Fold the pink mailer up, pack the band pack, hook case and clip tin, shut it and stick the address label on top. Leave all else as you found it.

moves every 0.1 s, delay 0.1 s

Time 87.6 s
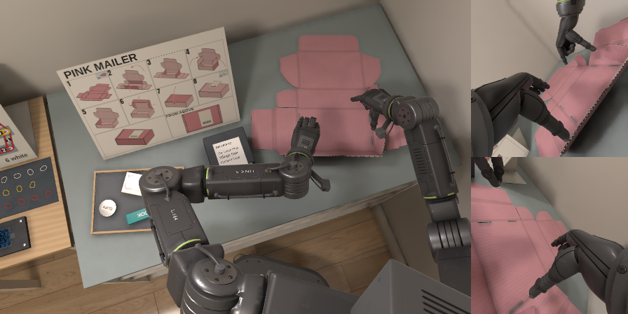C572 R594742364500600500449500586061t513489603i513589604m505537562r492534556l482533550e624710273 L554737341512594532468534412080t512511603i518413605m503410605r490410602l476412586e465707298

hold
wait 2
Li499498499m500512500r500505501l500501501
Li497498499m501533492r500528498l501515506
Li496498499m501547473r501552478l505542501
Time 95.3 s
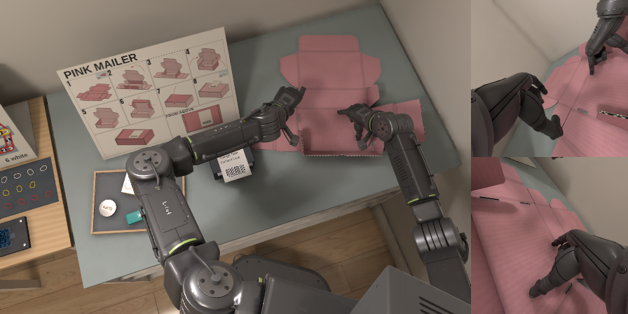C572 R591765364501600500449500586061t512489603i513590603m505537562r492534556l482533550e618711274 L544745372515596523446528421029t513489593i513431595m505463562r492467556l482467550e463692306

Rt502516504 L486515535493503505500t501490499i502511495m500500499r500499498l500500499
Ri501495502 L486515535493503505500t500502500i500500499m501500500r500499500l499500500
L487519533494503505500t500499499i500503499l500501500e524484516
L490523530495503504500t500503499i500496501m500500501r500500501l500500501e529490515
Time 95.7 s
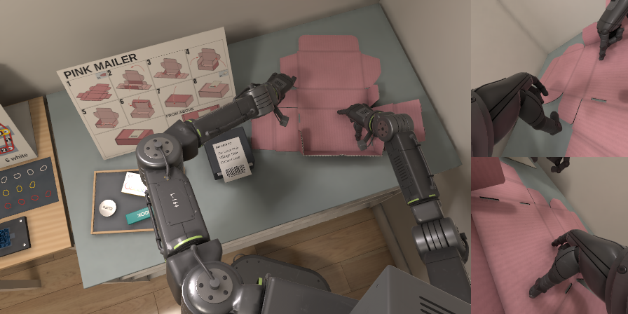C572 R591765364501600500450500586061t512489603i513590604m505537562r492534556l482533550e618712274 L539751384511598514441518421026t513488592i513435591m506463562r492466555l482467550e469686312

L495528521i500498500e528500510
L500533512
Rt502515504 L504530505500500501500
L504525501
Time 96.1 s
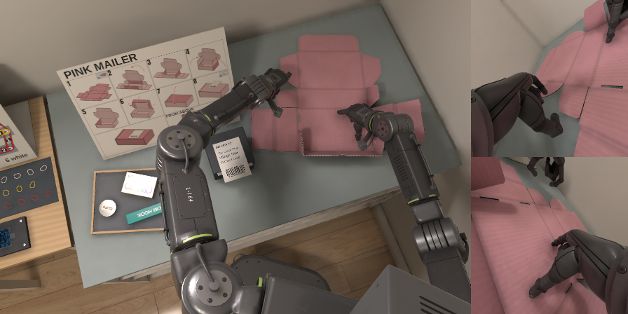C572 R591765364500600500450500586061t513489603i513590604m505537562r492534556l482533550e618712273 L538761389509599511440514422027t513488591i513433591m505463562r492466556l482467550e478688315

L504517501
Ri501494502 L503513501
Rt502514503 L503510501
L502508500
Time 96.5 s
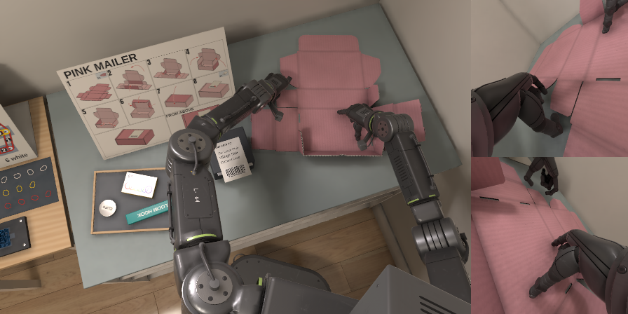C572 R591765364500600500450500586061t513489603i513590604m505537562r492534556l482533550e618712273 L539766389509599511439514422027t513488591i513433591m505463562r492466556l482467550e482691314

L501505501
L501503500
hold
hold
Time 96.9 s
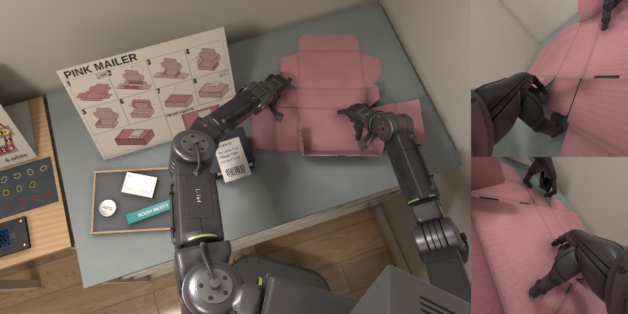C572 R591765364500600500449500586062t513489603i513590604m505537562r492534556l482533550e618712274 L539767389509599511440514422027t513488591i513433591m505463562r492466556l482467550e483692314

Lt500501499
Ri501493502
L501501501
L503501501
L506503501
Rt502515504 L508503500
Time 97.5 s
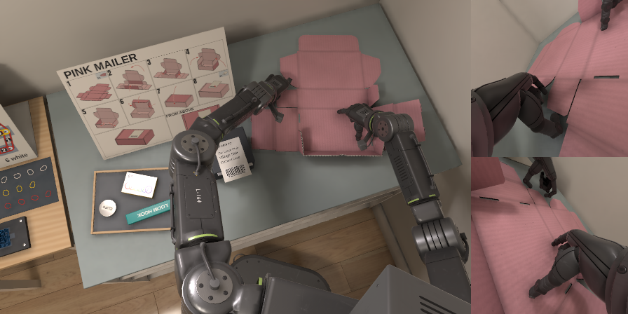C572 R591765364500600500449500586062t513489603i513590603m505537562r492534556l482533550e618712273 L539768389508599511440514422027t513488590i513433591m505463562r492466556l482467550e483692314

Ri501492503 L509503500499500499500t501500500
Ri502492503 L508503500499500496500t502499500
Rt503514503 L507503501500500493500
L506502501500500489500t505498500
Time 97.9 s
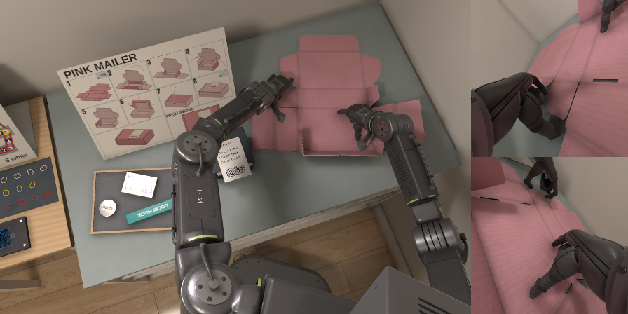C572 R591765364500600501450500586061t512489603i512589604m505537562r492534556l482533550e618712274 L541767389510599511440515422028t509489591i513433591m505463562r492466556l482467550e484693314

L505500501500500487500t506498500
L504498501500499486500t508498500
L504496501500499488500t509497500
Ri503493502 L505493501500499490500
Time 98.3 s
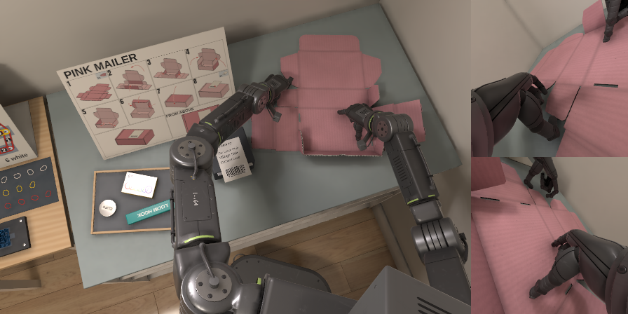C572 R591765364500600501450500586061t512488603i512589604m505537562r492534556l482533550e618712273 L541767389524596511442523422028t509489591i513433591m505464562r492466556l482467550e482697311

Rt504514503 L507488500t510497499
Rt503513503 L509484500502500496500t511496499
Rt503513503 L513479499504499497500
Ri503495502 L518478499506498497500t512496499
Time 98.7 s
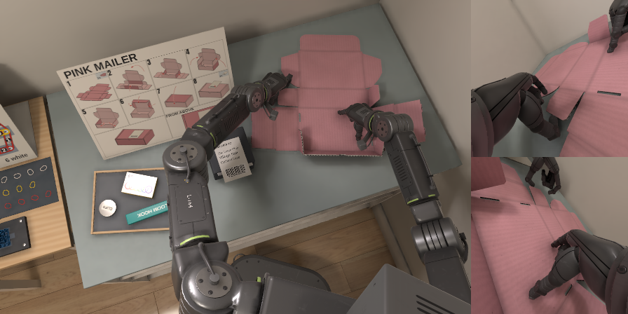C572 R591765364500600501450499586062t512488602i512587604m505537562r492534556l482533550e618712273 L541762389530595512444528422028t510489591i513433591m505464562r492466556l482467550e478696311

Ri504496502 L524477497506498495500
L531479497507499494500e501501500
Rt504512503 L536484497507499493500t511498499
Ri504496502 L538492499507498494500
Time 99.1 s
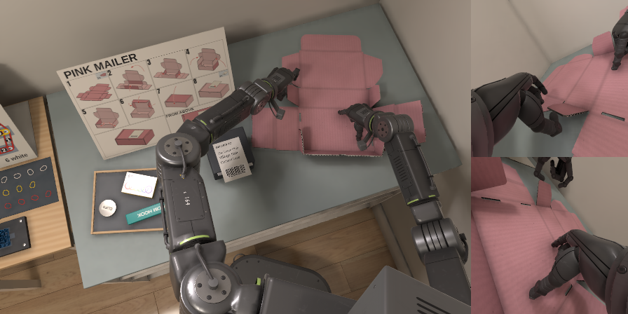C572 R591765364500600501450499587061t512488603i512588604m505537562r492534556l482533550e618712273 L549753389535592520447537424022t516483589i513433591m505464562r492466556l482467550e477693312

L537499500508497494500t504504501
L534504501507497496500t500503501
L532511500505498499500t498503501
L529516500503499501500t497503501
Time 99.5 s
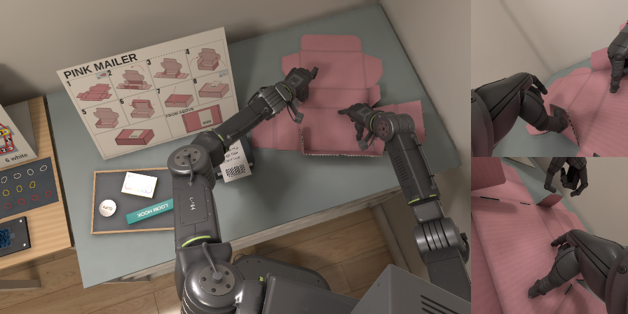C572 R591765364500600501450500587062t513488603i513589604m505537562r492534556l482533550e618712273 L561752389539588528451545426025t521486590i513433591m505463562r492466556l482467550e486704308

Rt502511503 L526520500502500502500t496502501
L520521500501500503500t496502500
L514521501t498501500
Lt497501500
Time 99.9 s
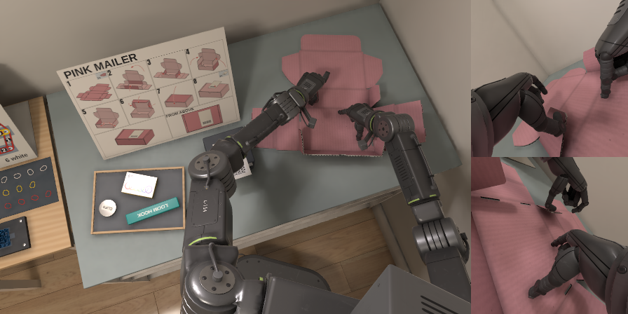C572 R591765364500600501450500587062t513488603i513589604m505537562r492534556l482533550e618712273 L569759389537588529450546427028t517489591i513433591m505463562r492466556l482467550e496706307

Rt502511503 L498498501t497500500
Rt501511503 L487484500500500498500
Ri503496502 L476476501500500497500
L470476501499500496500t499499500
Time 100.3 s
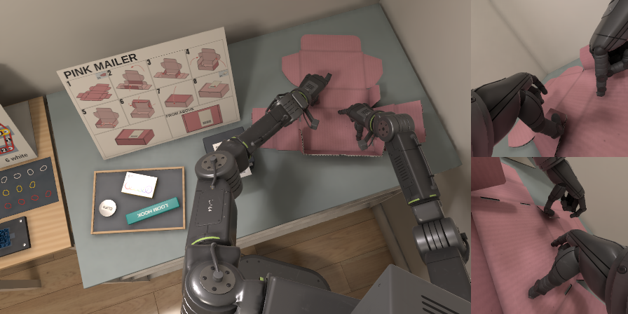C572 R591765364500600501450500587062t513488603i513589604m505537562r492534556l482533550e618712273 L568758389537588529450546427028t514489591i513433591m505463562r492466556l482467550e492706307

L468482501497501498500t499499500
Ri503496502 L468490501495501501500
L468498501493501503500
L473498501494501504500
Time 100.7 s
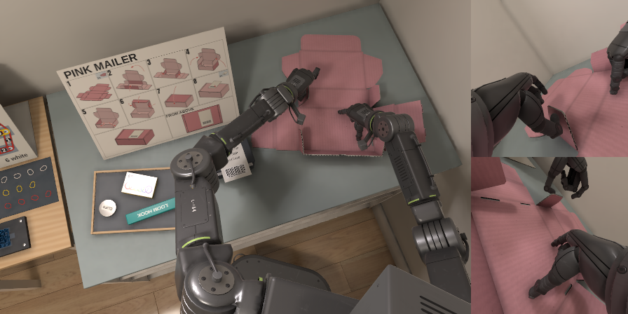C572 R591765364500600501450500587062t513488603i513589604m505537562r492534556l482533550e618712273 L557752389539588527450544425027t513488591i513433591m505463562r492466556l482467550e480700309

L483488501
Rt501511502 L492480500
Ri503497501 L499480499
L500487500499500500500
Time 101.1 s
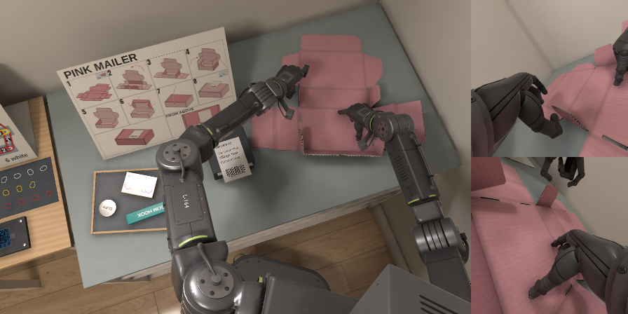C572 R591765364500600501450499587062t513488602i513588604m505537562r492534556l482533550e618712273 L551747389536590523448540424027t513488591i513433591m505463562r492466556l482467550e475695310

L501493501
Rt501510502 L501498501
hold
Rt500509502
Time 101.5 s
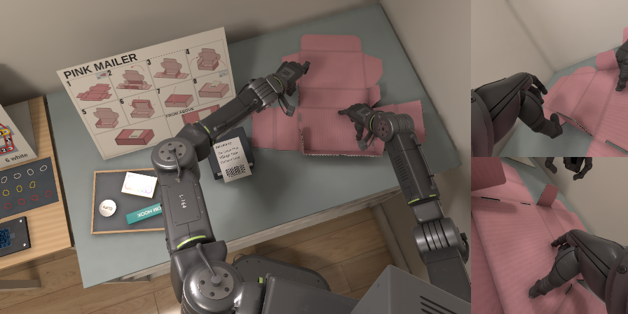C572 R591765364500600500450500587061t513489603i513588604m505537562r492534556l482533550e618712273 L552745389536590522448539424027t513488591i513433591m505463562r492466556l482467550e474694311

hold
hold
R499513497
Ri502498501 L500502501
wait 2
Ri503498501
